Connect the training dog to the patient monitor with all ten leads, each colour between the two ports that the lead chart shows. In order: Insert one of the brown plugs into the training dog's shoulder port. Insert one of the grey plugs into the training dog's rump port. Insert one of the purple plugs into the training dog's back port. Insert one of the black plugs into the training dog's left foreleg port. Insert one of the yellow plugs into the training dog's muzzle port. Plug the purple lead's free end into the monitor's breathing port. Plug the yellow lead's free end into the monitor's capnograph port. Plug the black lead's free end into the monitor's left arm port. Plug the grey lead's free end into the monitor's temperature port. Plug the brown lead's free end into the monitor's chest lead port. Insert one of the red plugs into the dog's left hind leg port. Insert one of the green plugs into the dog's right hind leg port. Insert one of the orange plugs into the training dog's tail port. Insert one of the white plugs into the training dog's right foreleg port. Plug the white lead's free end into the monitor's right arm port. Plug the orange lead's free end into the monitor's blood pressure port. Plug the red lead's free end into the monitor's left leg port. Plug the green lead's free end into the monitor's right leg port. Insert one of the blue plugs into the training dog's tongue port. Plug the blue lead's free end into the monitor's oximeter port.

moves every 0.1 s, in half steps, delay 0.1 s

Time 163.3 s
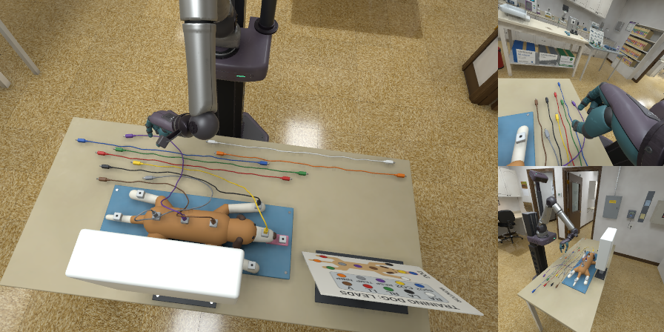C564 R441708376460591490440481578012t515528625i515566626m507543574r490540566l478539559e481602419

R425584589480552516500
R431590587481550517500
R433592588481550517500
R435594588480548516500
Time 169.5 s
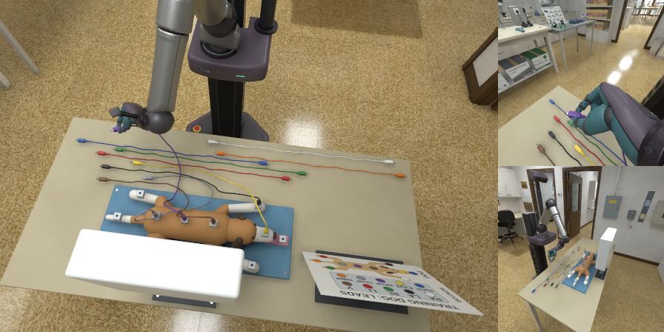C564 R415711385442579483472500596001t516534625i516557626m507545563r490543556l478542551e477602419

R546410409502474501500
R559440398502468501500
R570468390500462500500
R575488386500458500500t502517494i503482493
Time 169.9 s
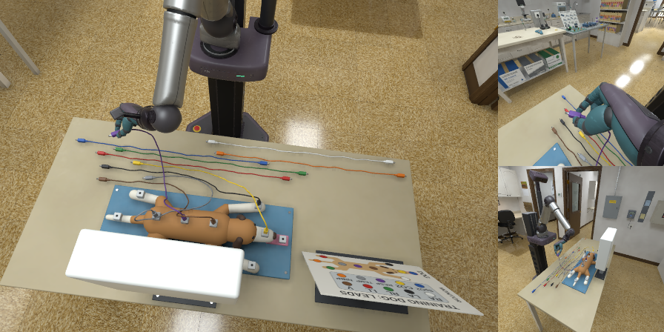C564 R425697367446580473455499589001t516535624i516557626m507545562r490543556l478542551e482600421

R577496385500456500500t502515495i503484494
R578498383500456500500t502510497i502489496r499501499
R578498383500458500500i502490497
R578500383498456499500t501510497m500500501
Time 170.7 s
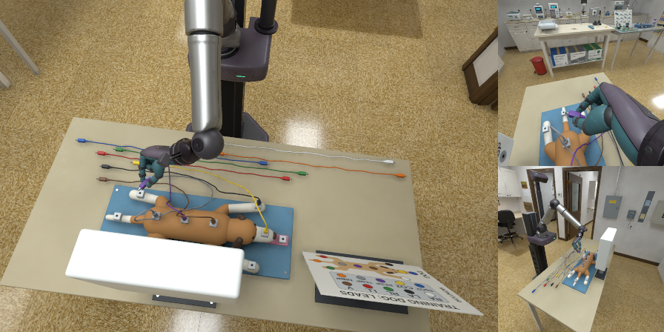C564 R450697329464581453420499559002t516534625i516557626m507545563r489543556l478542551e488608410

R585510396500452500500t502518494i503482493e526530466
R592522412499452497500t502519493i504480492
R592536425499452497500
R576562433499458497500
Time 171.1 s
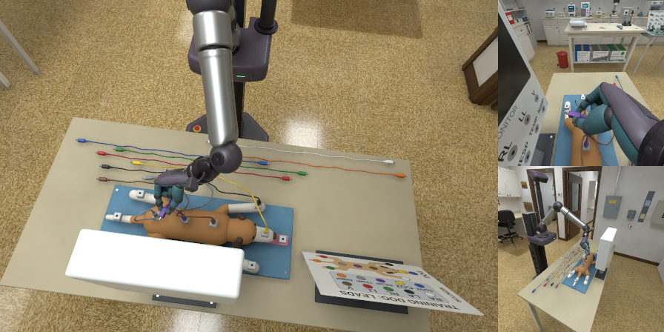C564 R465699311478581445407499536001t516535624i521556627m507545562r489543556l478542551e491613405

R555582434500468500500t504518493i496480491
R528584433t507518494i495480491
R510570437t509517494i494480490
R498542458498496499500
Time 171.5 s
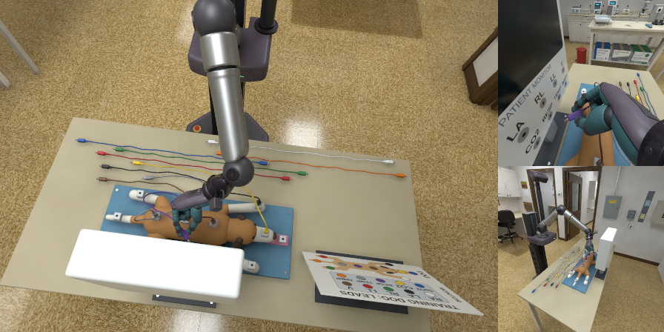C564 R475713298488581443402499520000t512535624i519556626m507545562r489543556l478542551e493623396

Rt511519494i500481492
R496504495t500514496i502486495
Rt497510497i502490497
Rm500500501
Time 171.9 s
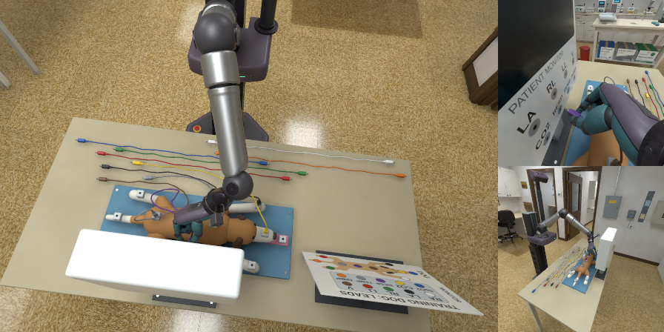C564 R474715295489581442402500519002t519534625i516556626m507545562r489543556l478542551e493626394

hold
Rr500499501
hold
R498498503
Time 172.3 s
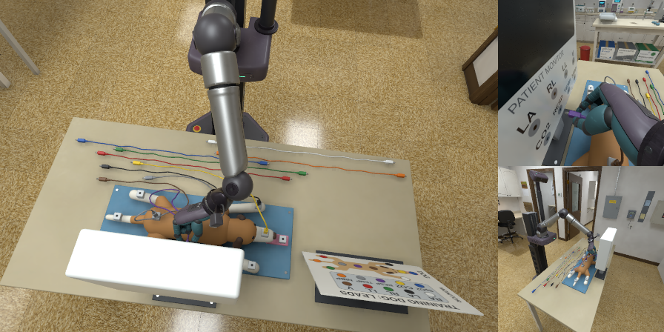C564 R474715295489581442402500519002t515534625i516557626m507545563r490542557l478542551e493626394

hold
R496496503
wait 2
R498498503
hold
R498498499
R496494491t502510497
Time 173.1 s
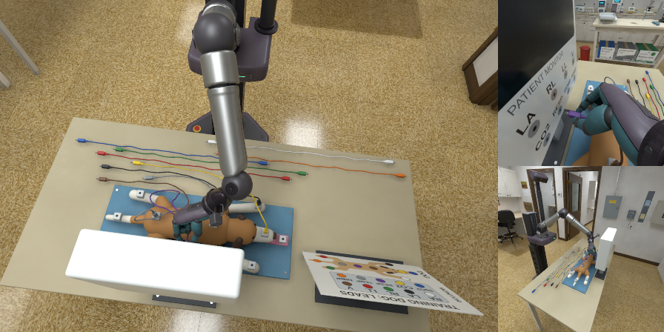C564 R474715295489581442402500519002t515534625i516557626m507545563r490542557l478542551e493626394

R494492485
R495492484
R496494486
R498496487
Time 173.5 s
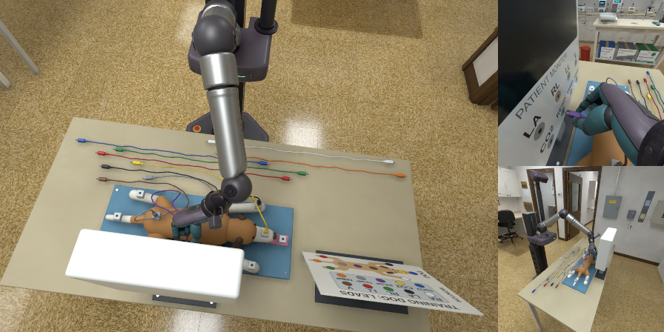C564 R474714293489581442402500519002t516534625i516557626m507545563r490542557l478542551e493628393

R498498492
hold
Rt503512496i502486495
Rt503514496i502484495r500501499
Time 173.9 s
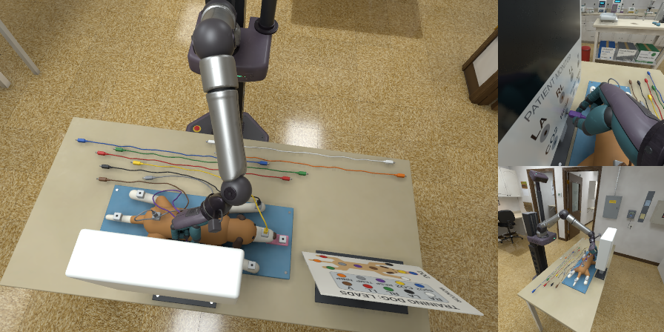C564 R473714292489581442402500519002t515534624i516557626m507545563r490542557l478542551e493629393

Rt504515495i503483493
Rt503517495i503481493
Rt504522492i505476490
Rt505533485i507467482
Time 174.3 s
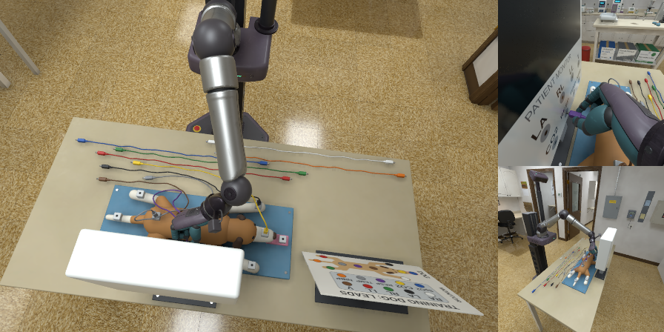C564 R474714292489581442402500519001t516534625i516557626m507545563r490543556l478542551e493629393

Rt506536482i508463479
R501500494t506536482
R506500490
R509500484m500500499
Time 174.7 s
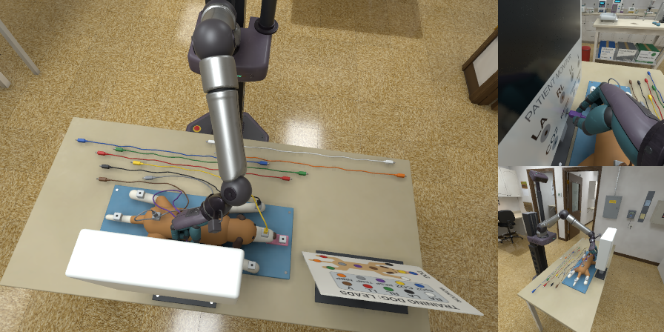C564 R474714291489581443402500519000t516535624i516556626m507545563r490543556l478542551e493629392

R511500481
R511500481
R509500480
R504500480t504535483i508461478
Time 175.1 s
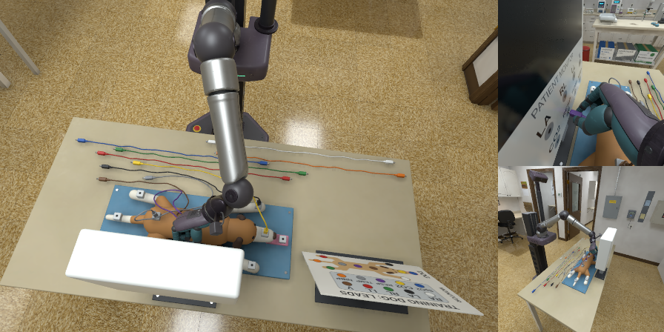C564 R474714290488581443402499520000t515537624i516558627m507545563r490543556l478542551e493631391

R501500482
R495500484
R495500488
R498500492
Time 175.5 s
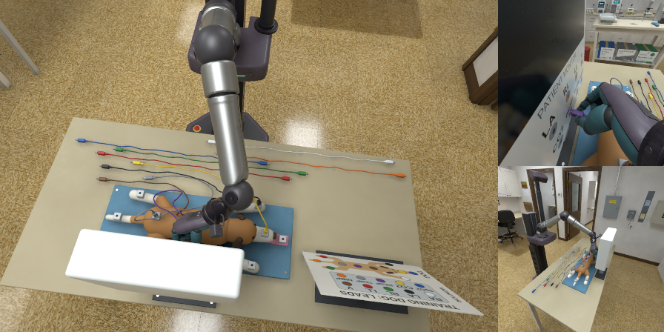C564 R474714289488581443402500520000t512539623i515560627m507545563r490543556l478542551e493632391

R498500495
hold
Rt509531484
hold
hold
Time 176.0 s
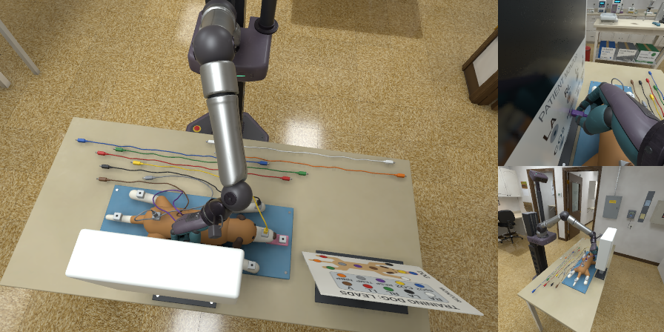C564 R474714289489581443402500519000t512539623i516560627m507545563r490543556l478542551e493632391

R499500497
R499498502
R499498506
R498498508
R498498508
Rt508529486i507462480
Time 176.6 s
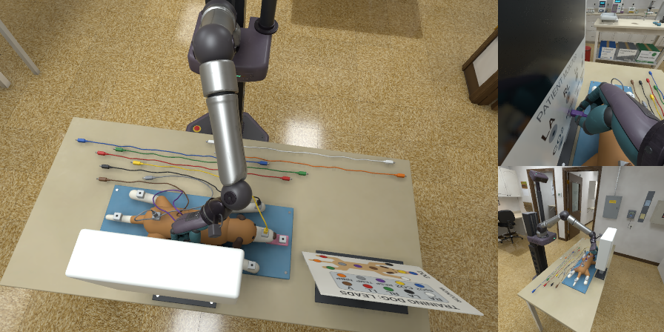C564 R474714289489581442402500519000t513539623i516560627m507545563r490543556l478542551e493631392

Rt507522491i505469486r500500499l500501499
Rt506516494i504475490m500500499
Rt506520492i504472488
Rt506525489i505469486
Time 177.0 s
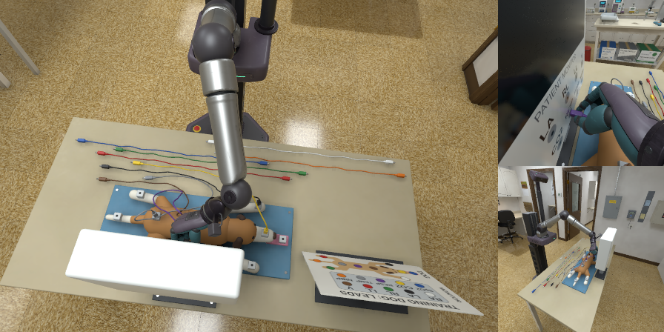C564 R474714289489581442402500519000t514537624i515559627m507545562r490543555l478543550e492630392

Rt507529487i507467484m500500501l501499500
Rt503515495i502482494
Rt499500500i499500500m500501500l500501500
Rt500497500i499502500m500500499l500501500
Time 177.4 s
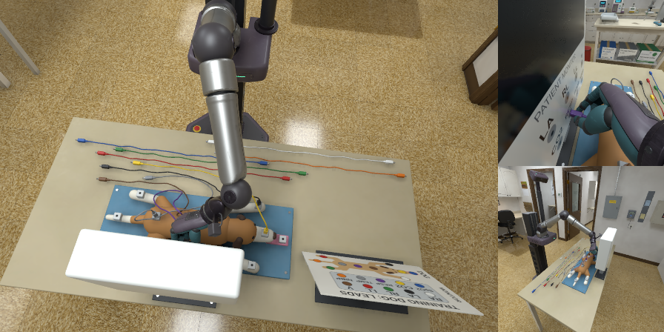C564 R474714289489581442402500519001t514536624i516559627m507545562r490543555l478542550e492630392

Rt500496500i499504499
Rt501490500i499510499m500499503r500499502l501498502
Ri500509498m500500504r500499504l500498503
Rt501496500i500504499m499499508r500498507l500498504
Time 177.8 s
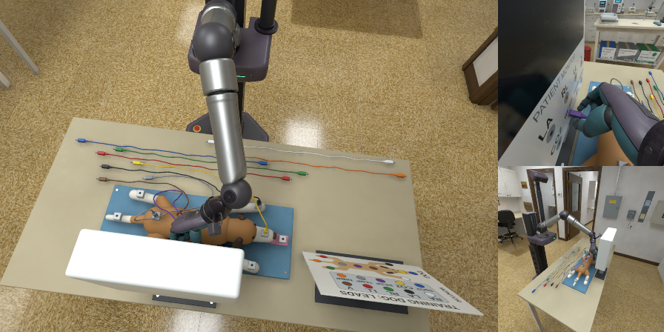C564 R474714290489581442402500519015t515527624i515569626m507545565r490542558l478541552e492630392

Ri500499499m499499504r500500505l501498506
R499490506i500497500m500499504r500500502l501500504
R499472513m500500502r500500502
R501456523m500500502r500500502l500500502
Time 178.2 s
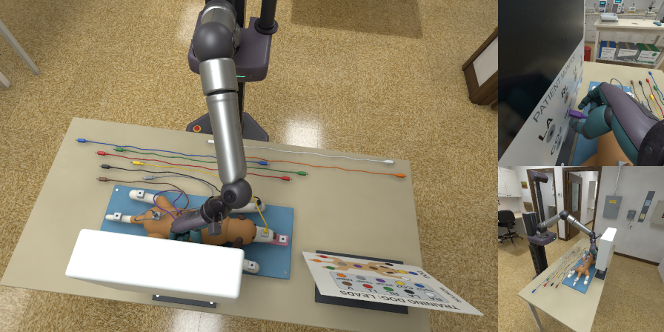C564 R474713290489581442402500519012t515528624i515567625m506543570r490542562l478540557e492629392

R501446530m500500502
R501438544500502500500m500500502r500500502
R498426561500506500500m500500502e504434550
R486428566500516500500m500500502l501500501
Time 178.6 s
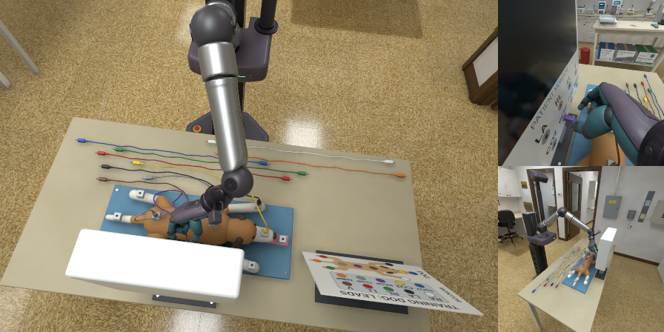C564 R474703296488581442402500520012t515528624i515566625m506543572r490541565l478540559e492620399

R469444556500530500500m500500502r500499501
R452468542500540500500m500500502
R440484533500548500500r500499501l500499500
R440494542499550502500
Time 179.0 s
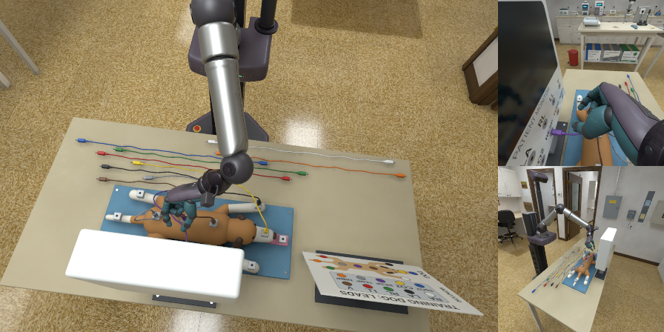C564 R467696304477581445408500538012t515528624i515566625m507543574r490540566l479539559e492617402

R441496557499550502500
R444498572499550502500
R444498581500550500500
R445498586500550500500
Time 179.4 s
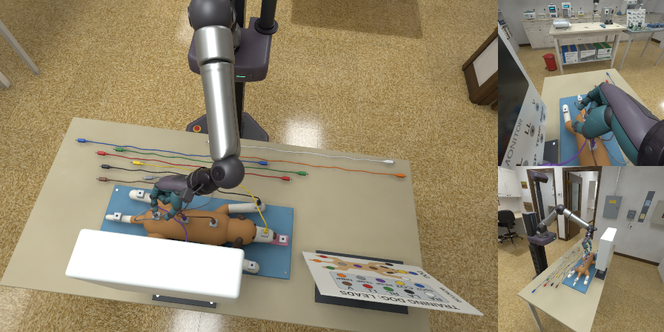C564 R457696315462580453422500563012t515528624i515566625m507543574r490540566l479539559e491617401

R444498588500550500500
R444498588501550503500
R444498588501552503500
R444500588502552501500
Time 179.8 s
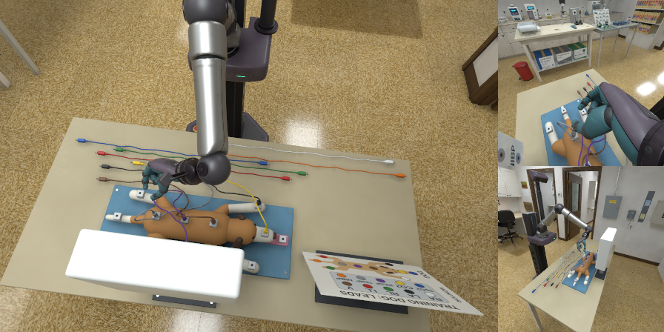C564 R448696330450580466443499582012t515528624i515566625m507543574r490540566l479539559e488615403

R444500588500550500500
R444502588500550500500
R443508590499550502500
R447530587499548502500e478504499
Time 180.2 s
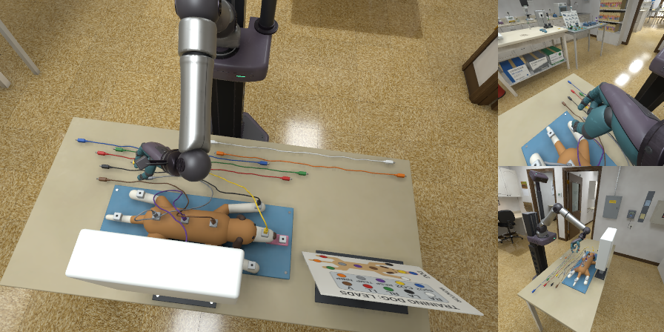C564 R438697345442579482469500595012t515528624i515566625m507543574r490540566l479539559e483614404

R455562585500542500500
R465592584500534500500
R472610580500528500500
R475618578500524500500
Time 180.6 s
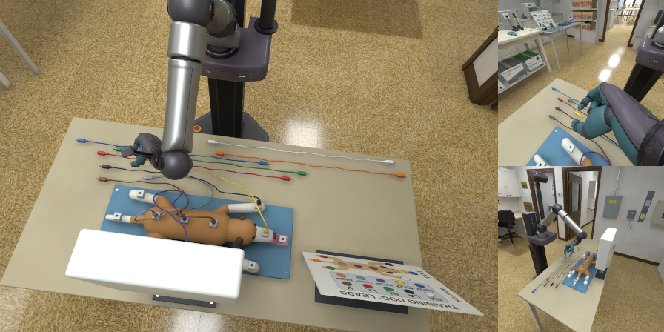C564 R432709358439579494490500600012t515528624i515566625m507543574r490540566l479539559e479617402

R476620576500524500500
R477622574500524500500
R477622574500524500500
R477624567500520500500e472566464
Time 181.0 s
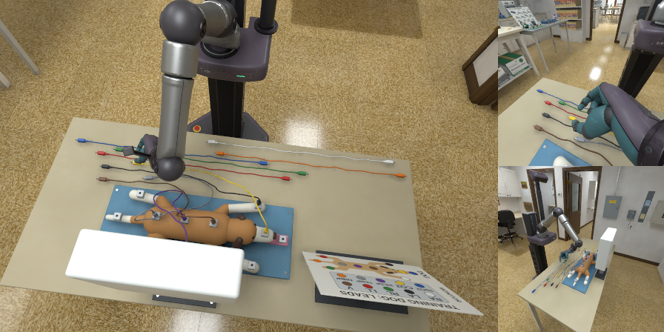C564 R428730371438579503504500600012t515528624i515566625m507543574r490540566l479539559e474625397

R475628557498516499500e473576462
R476622539498510499500
R477606524
R484578512
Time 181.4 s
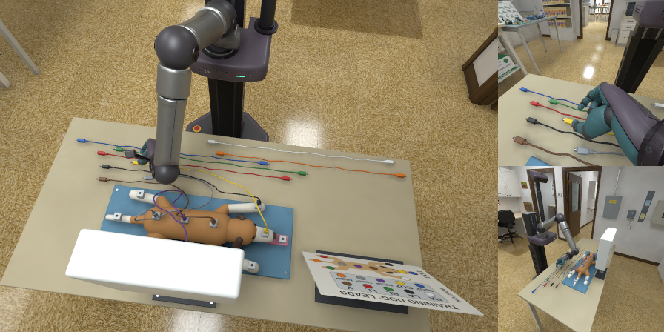C564 R424750378439579507511500599012t515528624i515566625m507543574r490540566l479539559e470638391

R490546506
R496518503500500500500
hold
hold
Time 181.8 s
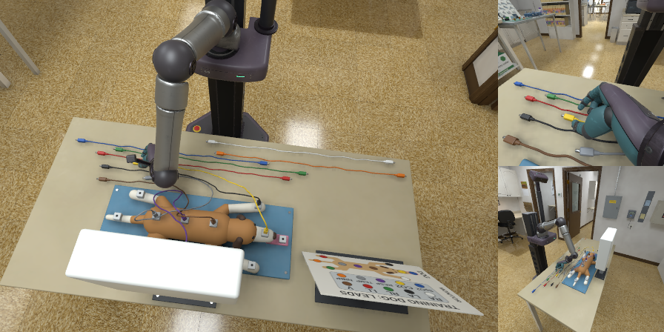C564 R423756379439579507512500599012t515528624i515566625m507543574r490540566l479539559e469642389

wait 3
R502500501
hold
hold
R480504503t500504500i500495500
R460508503
R440512506t500504500i500495500
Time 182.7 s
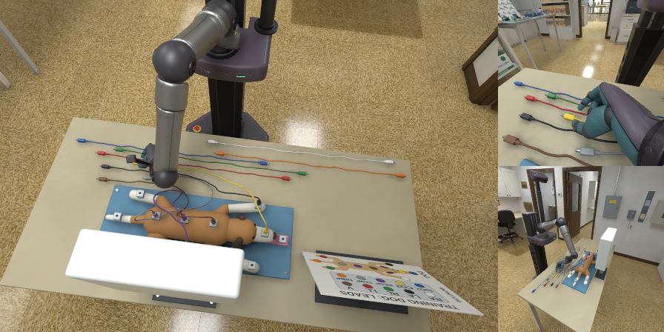C564 R420756379439579507512500599007t515530624i515563626m507543574r490540566l479539559e467643389

R434514504t500504500i500496500
R443518505t500502500i500499500
R457522504t500507498i501492498m500500499r500500499
R476528503t500502500i500499500m499500500r500500501
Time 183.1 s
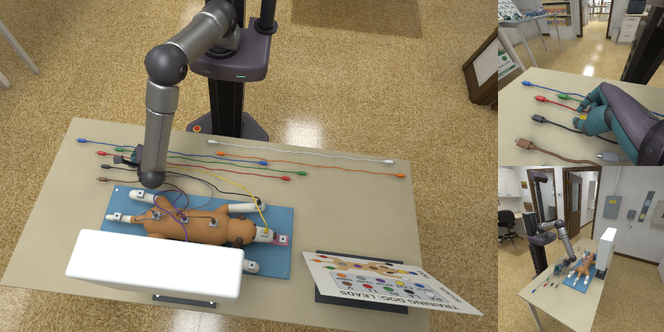C564 R411759379439579507512500599001t515534624i516559625m507543574r490540566l479539559e462647390

R487528502t500506498i501493498m500500499r500500499
R496520503t501511497i502489496m500500497r500500497l501501498
Rt500498501i500502501m500500501r499500500l500501500
Rr500500501l500500501
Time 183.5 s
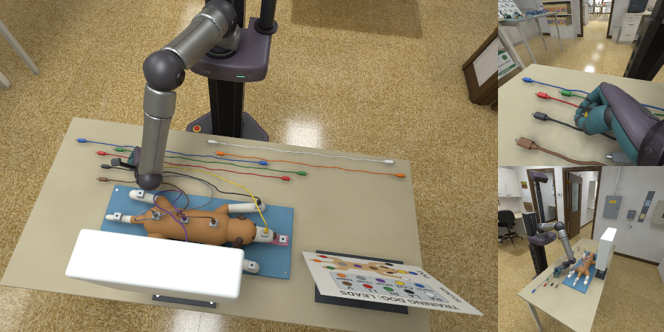C564 R409763379439579507512500599000t515540623i517552624m506543572r490540564l479539558e461650389

Ri499506502
hold
hold
Rt499490501i499508500
Rt499488500
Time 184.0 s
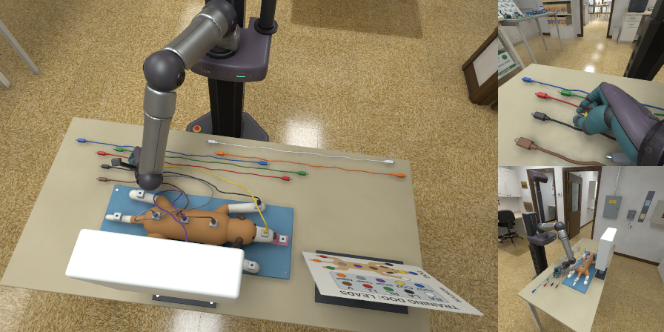C564 R409763379439579507512500599001t516535624i516559626m506543575r490540566l478539560e461650389

Rt499488500
Rt498492500
hold
hold
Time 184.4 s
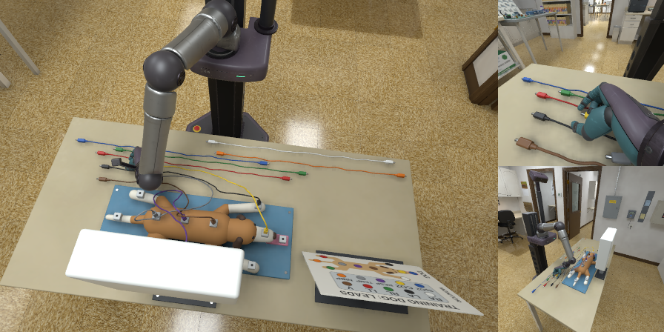C564 R409763379439579507512500599015t515525624i515565626m506543575r490540566l478539560e461650389

hold
Rt499499500
Rt499500500
Rt498501500
Rt499500500i500498500
Rt500505499i501494498m500500498r500500499l500500499
Rt500509498i501491497m500500497r500500497l501500497
Rt499503500i499503500m500501500r500500501l501500500
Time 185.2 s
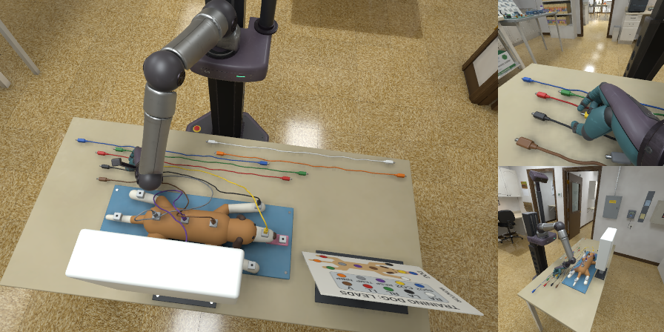C564 R409763379439579507512500599008t516528624i516560624m506543573r490540565l478539559e461650389

R504500500t499500501m500500501r500500501
R513500501
R523500499t500497501
R528500499t499497500
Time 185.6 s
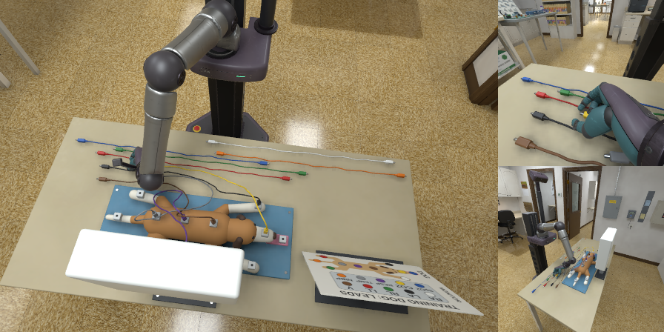C564 R411763379439579507512500599010t516529624i515565625m506544574r490540566l479539559e462650389

R530500500t498498500e519496495
R530500500e519496495
R528502499e517500494
R525504500e512502495
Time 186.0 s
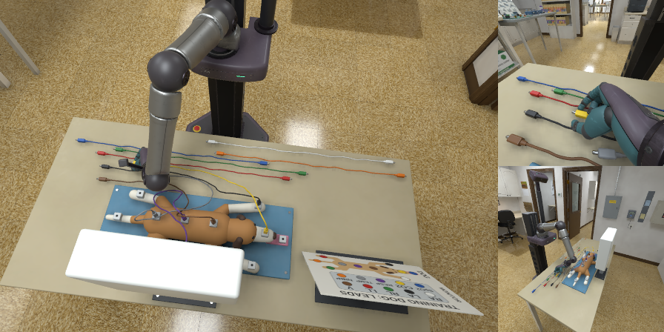C564 R416763379439579507511500599012t516527624i515565625m506544574r490540566l479539560e465649388

R519504499e509504496
Rt497500501i500502501
R506504501
Rt496500500
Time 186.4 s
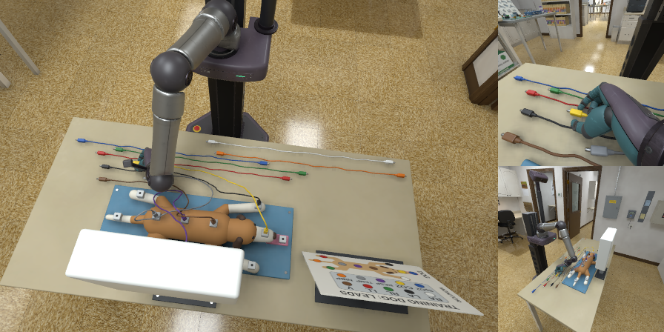C564 R418763379438578507512500599011t517528625i516565626m506544574r490540566l479539560e466649387

hold
Rt495499499i499502500
Rt496506500i499495500
Rt498505500i500495500
Rt498506500i500494500
Rt499507499i501493499
